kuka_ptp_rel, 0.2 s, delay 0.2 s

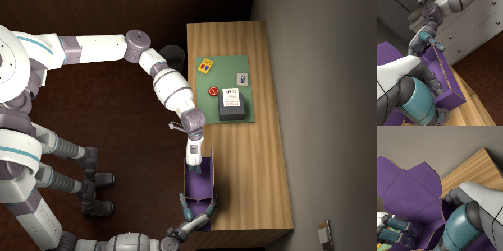R joints 25 30 -4 86 105 -51 4, 686 -232 838, 1 98 -22, 100 -2 -4, 119, tips 22 -12 153, 30 134 151, 6 131 154. L joints 78 28 -76 91 -102 56 145, 679 -71 837, 9 4 -100, -2 100 3, 26, tips 22 -35 153, 29 -81 154, 6 -81 154. Torso joints 504. Base. Camera 687 -597 2393, -2 42 -91, 100 -2 -3

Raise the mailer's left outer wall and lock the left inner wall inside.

R: SET_thumb({thumb_x -0.1, thumb_y -1.3, thumb_z -0.2})
L: GRIP(0.6)
L: SET_thumb({thumb_x -0.2, thumb_y 3.0, thumb_z 1.0})
L: SET_index({index_x 0.0, index_y -1.3, index_z 0.5})
